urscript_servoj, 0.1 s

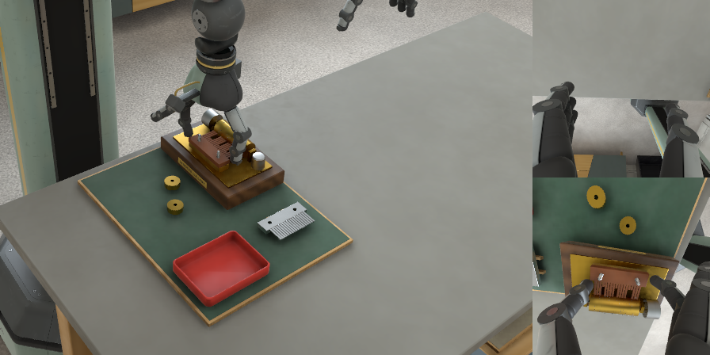R joints 104 4 -113 105 -66 8 -7, 428 29 69, 0 0 -100, -96 -28 1, 83, tips 0 -51 145, 23 102 130, 0 50 147, -23 102 129. L joints -11 115 8 128 -71 17 -135, 375 417 178, 0 0 -100, 0 -100 0, 126, tips 0 76 145, 23 -74 147, 0 -74 147, -23 -74 147. Torso joints 686. Base. Camera 1219 -528 830, -57 50 -65, 59 80 8
servoj([1.8081, 0.0775, -1.9705, 1.8332, -1.1439, 0.1347, -0.1226]) # right
rq_move(86) # right
set_thumb([0.000, -0.051, 0.145]) # right
set_index([0.023, 0.102, 0.130]) # right
set_middle([0.000, 0.050, 0.147]) # right
set_ring([-0.023, 0.102, 0.129]) # right
servoj([-0.1899, 2.0080, 0.1435, 2.2389, -1.2465, 0.2929, -2.3507]) # left
rq_move(0) # left
set_thumb([0.000, 0.076, 0.145]) # left
set_index([0.023, -0.074, 0.147]) # left
set_middle([0.000, -0.074, 0.147]) # left
set_ring([-0.023, -0.074, 0.147]) # left
set_torso([0.686])
set_base([0.000, 0.000, 0.0000])

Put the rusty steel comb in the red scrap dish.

servoj([1.7970, 0.0748, -1.9777, 1.8282, -1.1397, 0.1254, -0.1256]) # right
set_thumb([0.000, -0.052, 0.145]) # right
set_index([0.023, 0.103, 0.130]) # right
set_base([0.000, 0.000, 0.0003])
